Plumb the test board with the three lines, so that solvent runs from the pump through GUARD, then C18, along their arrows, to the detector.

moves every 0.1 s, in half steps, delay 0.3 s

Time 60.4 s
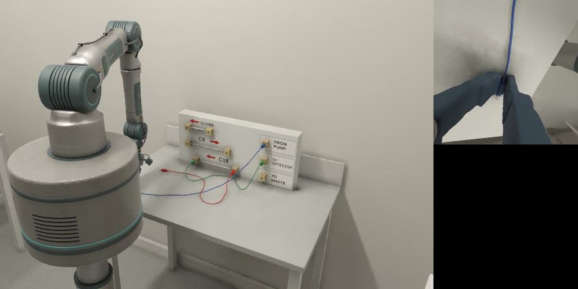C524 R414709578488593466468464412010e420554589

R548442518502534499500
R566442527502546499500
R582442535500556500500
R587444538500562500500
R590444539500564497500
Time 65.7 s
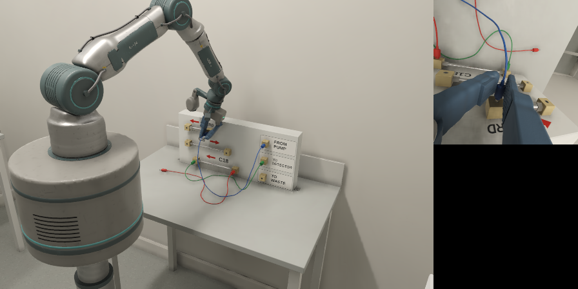C524 R490663620474595517416469545012e465531561

R499496503
R504496507
R506496511
R508498514
R506498515
hold
R501496502
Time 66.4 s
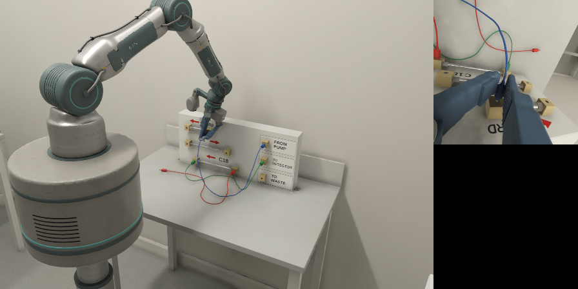C524 R490663620473595516416469545011e465532561

R497496495
R496496493
hold
hold
R496496493500500500512
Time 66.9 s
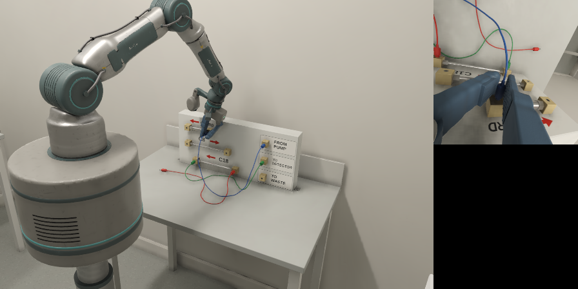C524 R490663621474595517416469545011e465531561

hold
hold
hold
hold
hold
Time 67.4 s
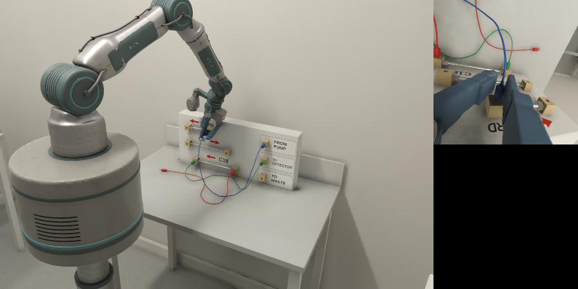C524 R490663620474595517416469545024e465531561

R496496497
R493494492
R490482478
R486466462
R479454452499494498500
R471452454499482498500
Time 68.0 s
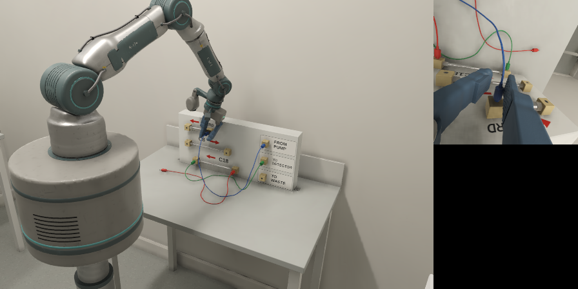C524 R490663620474595517416469545024e465530560

R458464463498466496511
R443484474497450495500
R432504480497440493500
R429514486496434493500
R431522492499434492500
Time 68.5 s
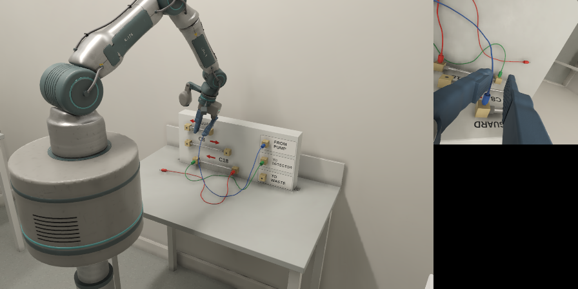C524 R481654609474596511408472527033e459518556

R438530500500434492500
R445542509500434492500
R450550518501434492500
R454556522502434492500
R456556522503434493500
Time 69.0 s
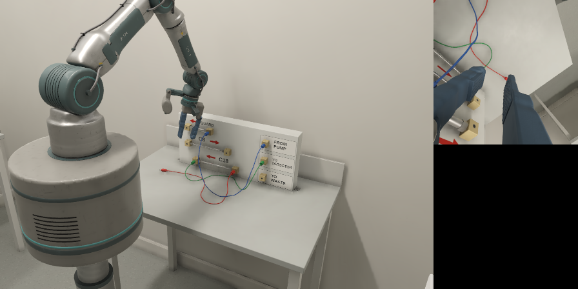C524 R465661609479598496406479472035e450520564

R457558523503434495500
R460562527505434496500
R461566529506434497500
R463568531506434495500
R467566529507440496500
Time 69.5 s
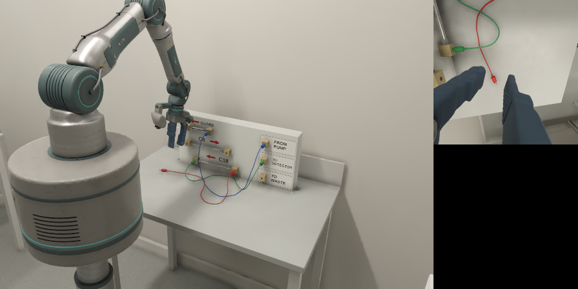C524 R455676615489599488437484424035e441532576

R471566523505450497500
R480558514504464499500
R487544506504480499500
R494524499504492499500
hold
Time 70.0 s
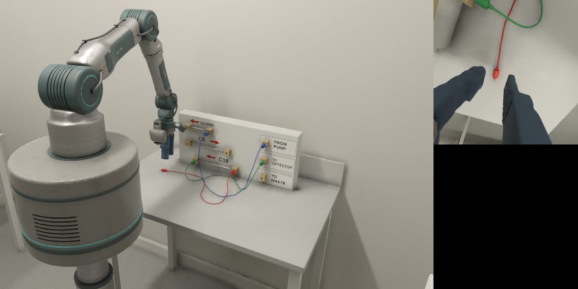C524 R448692622497599489476488404035e435543583

hold
hold
hold
R496514499500504500500
R493532497500506500500
R492548491
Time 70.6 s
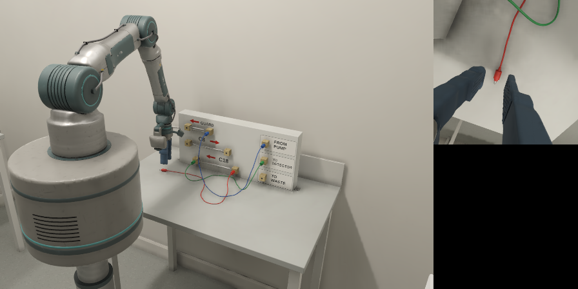C524 R447697622498599490482490402035e434549585

R494550489
R495538478500492500500
R496520464500482500500
R499504443500468500500
R502496431500462500500
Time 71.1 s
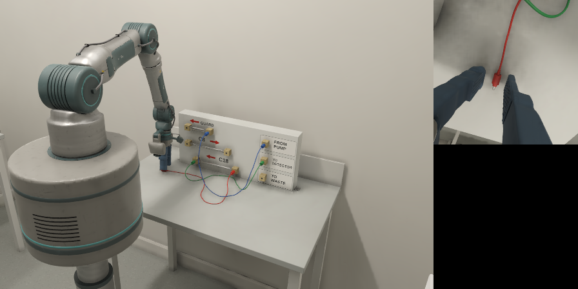C524 R446705622498599490480489403035e434556586

R504484439500468498500
R503470464496480498482
R502460508482490497500
R501456546468496496500
R501464566462500495500
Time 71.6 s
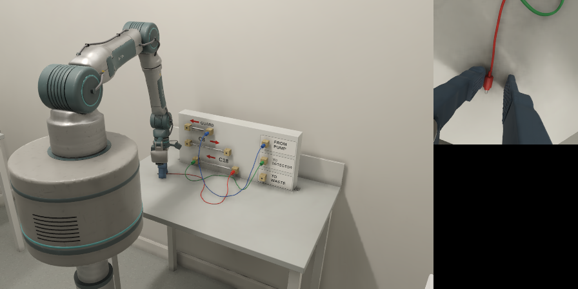C524 R446707608501599489505489401035e436551585

R499472558468500495500
R497484532480500498500
hold
R500498498
hold
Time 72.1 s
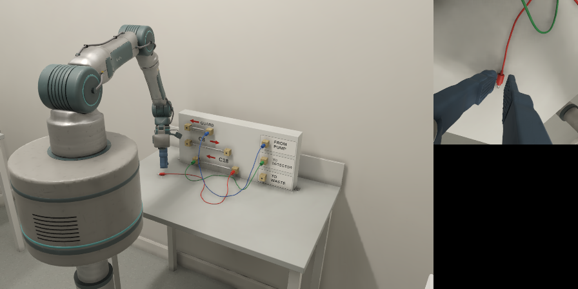C524 R447698619504594465507465407017e430560588

hold
R499512490502496500500
R499526482502494500500
R500536474500492500500
R502536478500492498500
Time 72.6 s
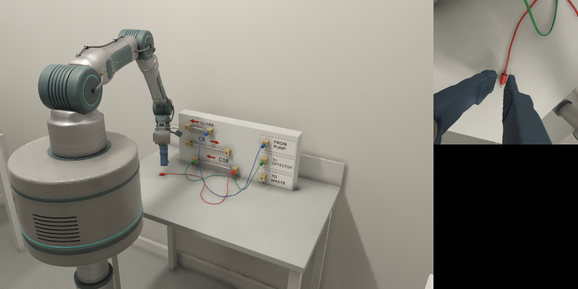C524 R447698620504593464507464407017e430561588

R502530482
R500520488502498500500
R501512494
R501512494
R501510496
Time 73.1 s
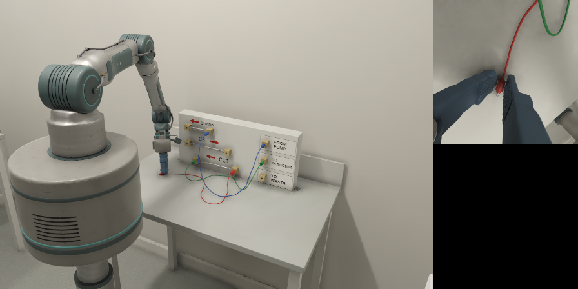C524 R447707615506593465512464407017e430566589

R499510494
R499510494498500498493
hold
hold
hold
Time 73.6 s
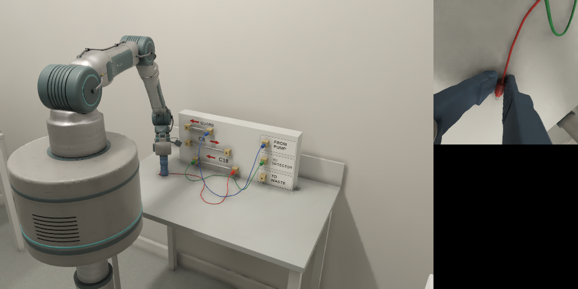C524 R447708615505594466513466407015e431566589

hold
R499508494500500500497
hold
hold
R501496496
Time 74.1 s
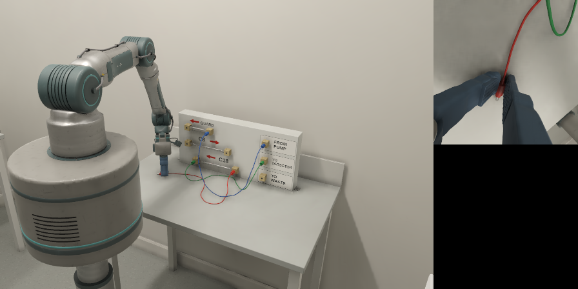C524 R447709615506594465513465407011e431567589

R500482500500502498495
R500464500500508498500
R498450498500516498500
R500446496500532500500
R501450494500548500500
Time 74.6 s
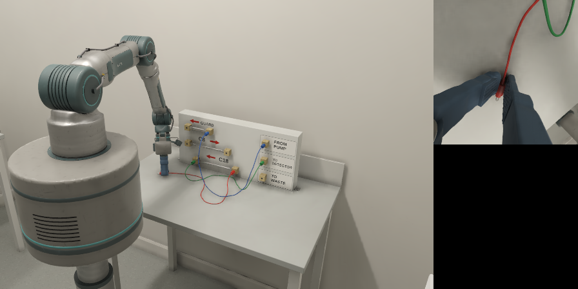C524 R447706615505594465511465407010e431564589

R502452496502558500500
R504454496502562500500
R503454495502566500500
R505454496500566500500
R505454502500566500500
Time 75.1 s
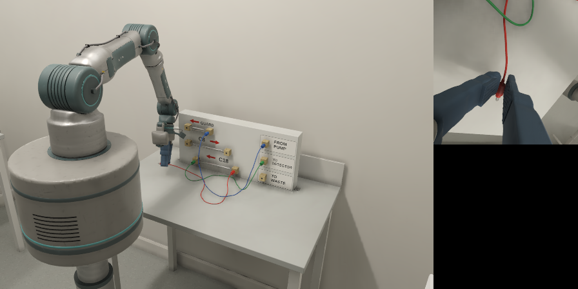C524 R448694614492594467473466410010e436554585

R509454504500564500500
R510454507502564499500
R511454509501564499500
R511454509500566500500
R512454511500566500500
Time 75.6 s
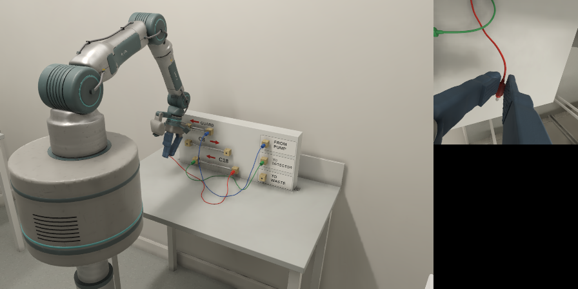C524 R451683615476594477428467439010e444544580

R514454512500564500500
R515454512501564498500
R517452513501564498500
R516452514500564498500
R518454514500564500500
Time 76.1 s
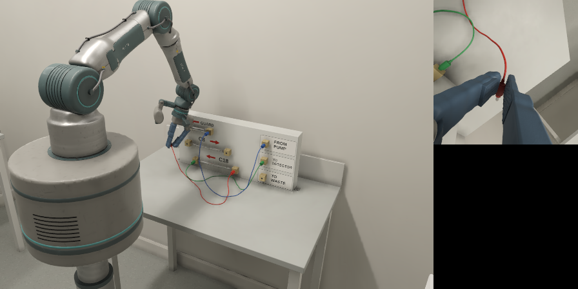C524 R454672618468595494406468487010e449533573

R519458516500560500500
R521466522500550500500
R519478528499538498500
R518490527501522497500
R512498521502510499500
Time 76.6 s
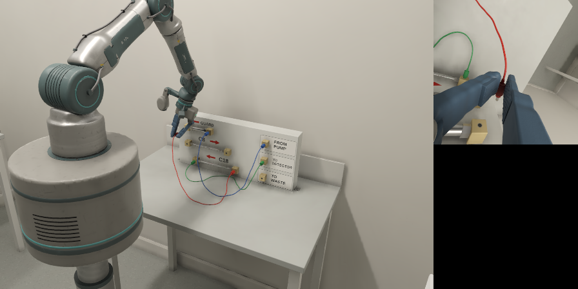C524 R460662623470595510413468536010e450524567

R506500511
hold
hold
hold
hold
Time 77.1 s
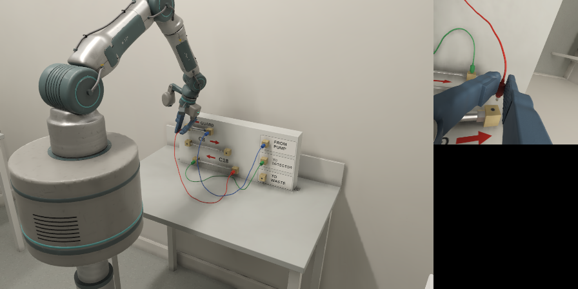C524 R463661628471595514417468545010e451525567

hold
R496498497
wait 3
R503496505
R509494513
R514496518
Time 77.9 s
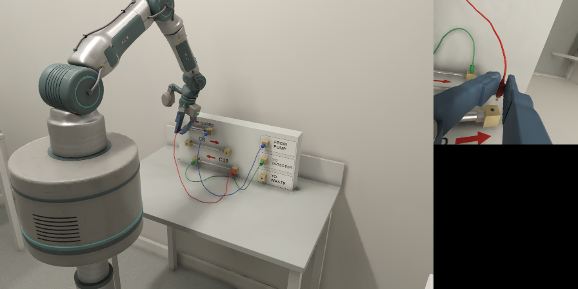C524 R462661628471595514417468545010e450525567

R512496518
R510498519
R507498517
R504498512
hold
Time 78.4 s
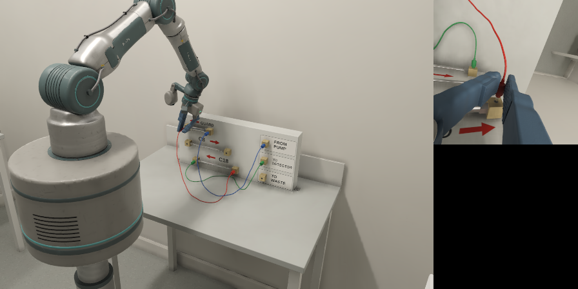C524 R466661632471595513417468545010e451528569

hold
hold
R499496503501500497511
R497496499
R494500501504500498500
R492502502505500497500
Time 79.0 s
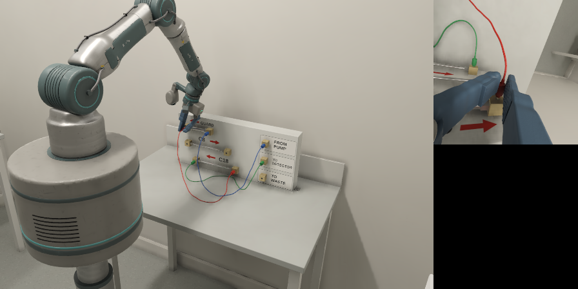C524 R466661633471595513417468546010e452529569

R491506500505500497500
R495504498505500497500
R496504497
R501500497
hold
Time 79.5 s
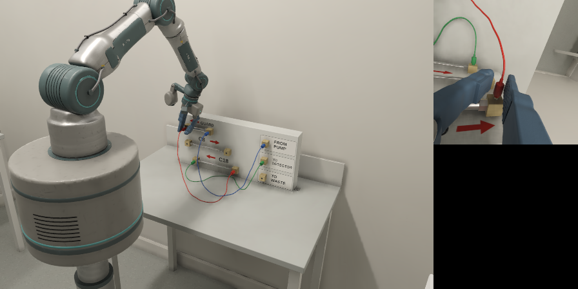C524 R465663633473595515416469545021e451528569

hold
R497498499500500500479
hold
hold
R498496496
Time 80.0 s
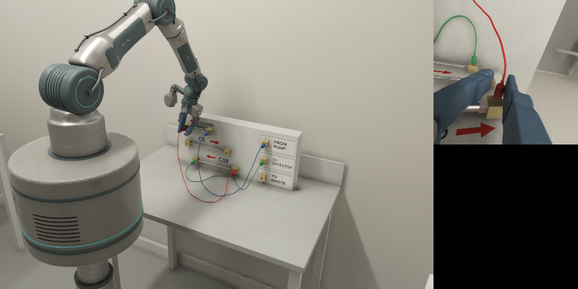C524 R465663633474595516416469545021e451529569

hold
hold
R497496499
R499496503502500499500
R502496508
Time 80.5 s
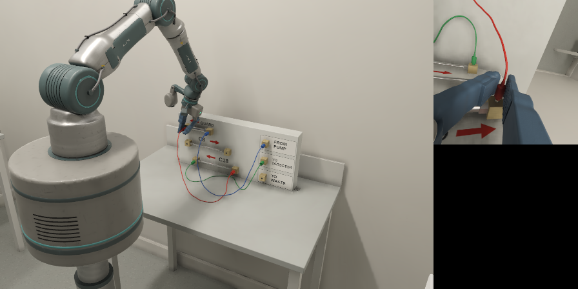C524 R465663633473595516416469545011e451529569

R504496511
R506496515
R506496515
hold
R499496503
R494496494
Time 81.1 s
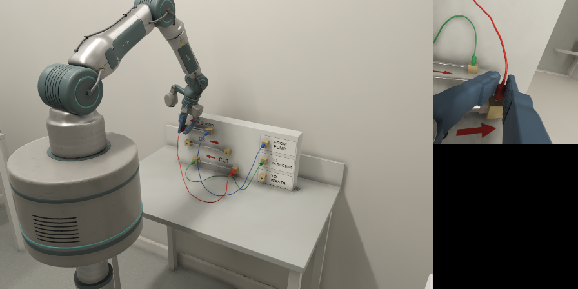C524 R466663634473595516417469545011e451530570

hold
hold
hold
R494494494500500500513
hold
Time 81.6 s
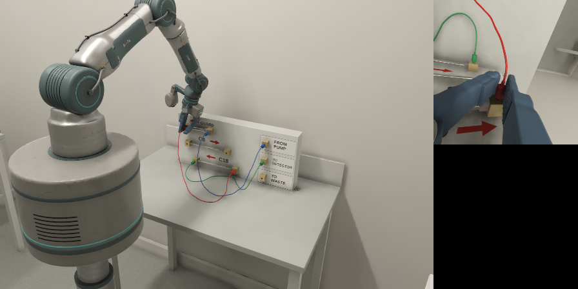C524 R466664634474595517416469545011e451529569

hold
R498498496
R498498496
R496496493
R490486482
